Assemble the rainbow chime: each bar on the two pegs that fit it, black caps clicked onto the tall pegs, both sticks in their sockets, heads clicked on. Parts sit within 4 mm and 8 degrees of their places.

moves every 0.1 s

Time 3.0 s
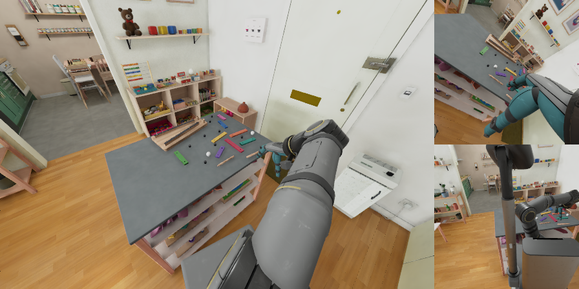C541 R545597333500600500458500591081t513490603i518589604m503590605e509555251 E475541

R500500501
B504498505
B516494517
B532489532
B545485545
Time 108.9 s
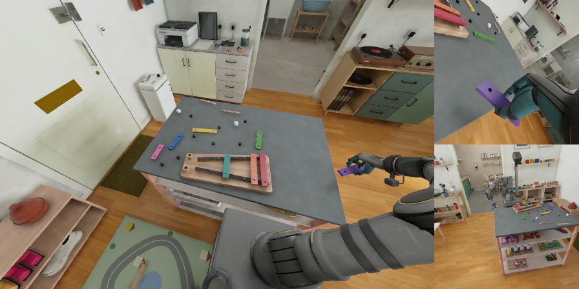C553 R637635317500600500476500597013t512522605i513557605m505538553e578560254 E515552

hold
hold
hold
hold
hold
R492493499500498500500
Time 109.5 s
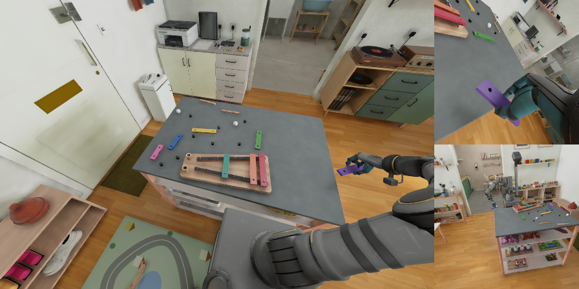C553 R636635317500600500476500597013t512522605i513557605m505538553e578560254 E515552

R484486500500496500500
R468484502500494500500
R453487504500491500500
R441494506500489500500
R434499506500487500500
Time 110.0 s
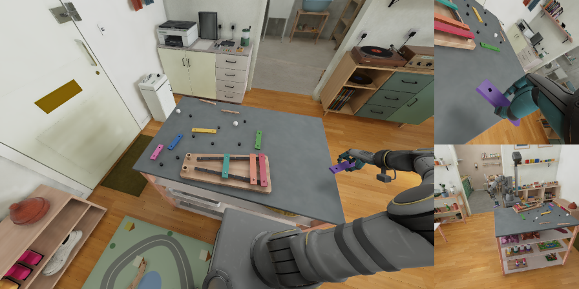C553 R623630319500600500467500594013t512522605i513557605m505538553e570554253 E515552

R431503506500486500500
R430504506500485500500
R430505507500484500500
R431505507500484501500
R431505507500484501500
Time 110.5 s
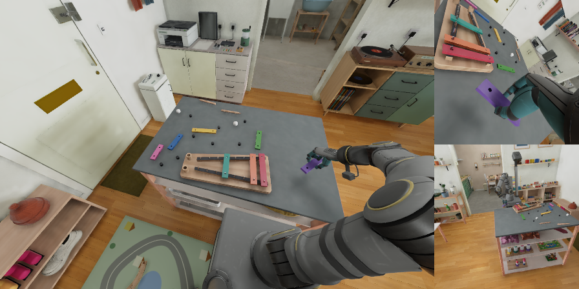C553 R594632323501600499447501585013t512522605i513557605m505538553e555549252 E515552

R431505507500484501500
R431505506500483500500
R431505506500483500500
R430505506500483501500
R430505507500483501500
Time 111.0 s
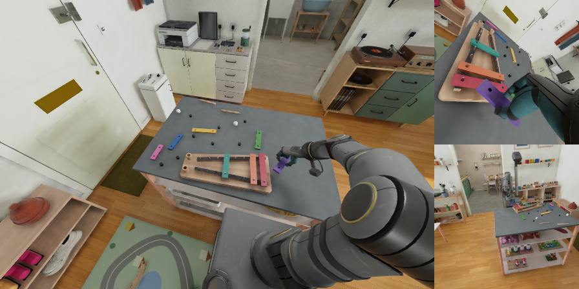C553 R565634326501600499428501569013t512522605i513557605m505538553e545547252 E515552

R431505507500484501500
R431505507501484500500t503515495
R431505506501484500500
R430505506501483501500
R431505506500484501500
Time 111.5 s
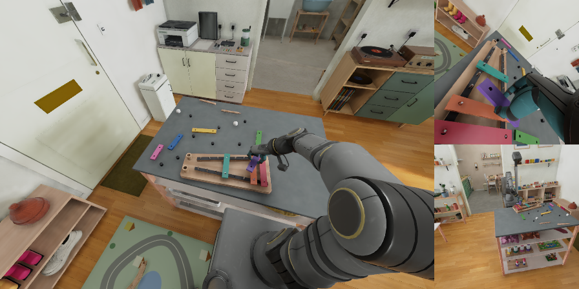C553 R536637330501600500413501550013t514522604i513557605m505538553e542547253 E515552

R431505507500484501500
R431505507500485500500e525509530
R431505507500485500500
R431506507501486500500
R433507507501487501500
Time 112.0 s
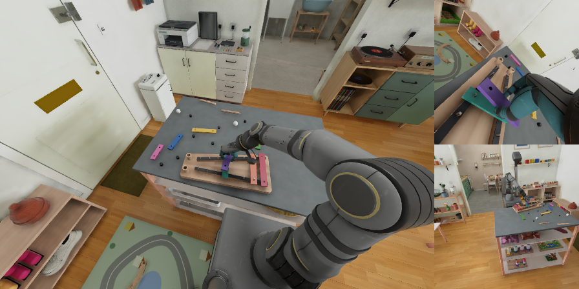C553 R507639334501600499404501529013t514522604i513557605m505538553e548550264 E515552

R440511506501489501500t500514496
R450514505500491500500
R466516503500493500500
R479516502
R490512501
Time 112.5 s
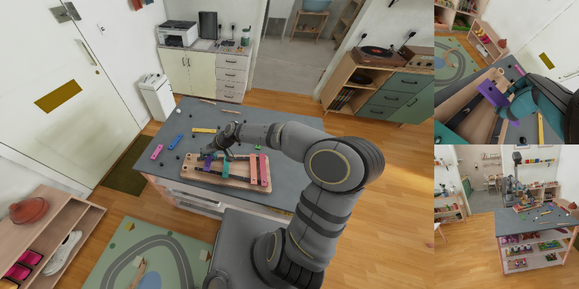C553 R488644336500600499401500516013t513522604i513557605m505538553e548556277 E515552

R496507500500499500500
hold
hold
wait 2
R498501499
R497502499
